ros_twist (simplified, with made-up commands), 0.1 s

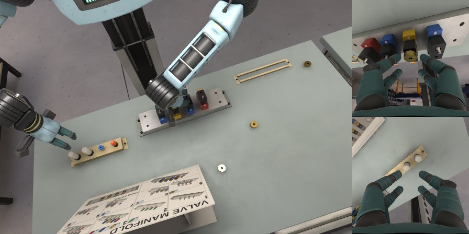R 413 -300 170, 0 0 -100, -61 -79 0, 33, tips 18 -24 131, 19 25 131, -19 25 131, -19 -24 131. L 374 83 122, -41 11 -90, -23 -97 -1, 36, tips 18 26 131, 19 -26 131, -19 -26 131, -19 26 131. Base. Camera 765 67 763, -45 1 -89, 29 95 -14

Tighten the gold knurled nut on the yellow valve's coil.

right_twist: {linear: {x: -0.002, y: 0.004, z: 0.002}, angular: {x: 0.00, y: 0.00, z: 0.00}}
right_gripper: {position: 0.033}
right_thumb: {thumb_x: 0.000, thumb_y: 0.000, thumb_z: 0.000}
right_index: {index_x: 0.000, index_y: 0.000, index_z: 0.000}
right_middle: {middle_x: 0.000, middle_y: 0.000, middle_z: 0.000}
right_ring: {ring_x: 0.000, ring_y: 0.000, ring_z: 0.000}
left_twist: {linear: {x: 0.005, y: -0.027, z: -0.003}, angular: {x: -0.02, y: 0.02, z: 2.03}}
left_gripper: {position: 0.036}
left_thumb: {thumb_x: 0.000, thumb_y: 0.000, thumb_z: 0.000}
left_index: {index_x: 0.000, index_y: 0.000, index_z: 0.000}
left_middle: {middle_x: 0.000, middle_y: 0.000, middle_z: 0.000}
left_ring: {ring_x: 0.000, ring_y: 0.000, ring_z: 0.000}
cmd_vel: {linear: {x: 0.000, y: 0.000}, angular: {z: 0.00}}
